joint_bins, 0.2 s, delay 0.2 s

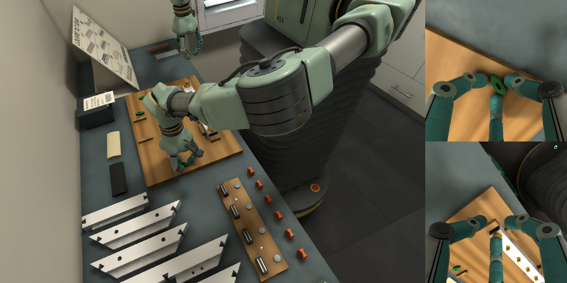R joints 80 66 -79 137 127 -116 -3, 340 -289 905, 0 0 -100, -37 93 0, 27, tips 0 -22 147, 18 11 146, -19 11 146. L joints 93 24 -116 89 115 -77 -39, 527 123 797, 0 0 -100, 56 83 0, 26, tips 0 21 146, 18 -11 147, -18 -10 146. Torso joints 324. Base. Camera 558 547 1368, -20 -61 -77, -91 40 -8

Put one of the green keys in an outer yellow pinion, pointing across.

128 128 128 128 128 128 128 50 128 128 128 128 128 128 128 128 128 128 128 128 128 128 128 128 19 128 125 128 125 130 128 131 129 128 128 128 128 128
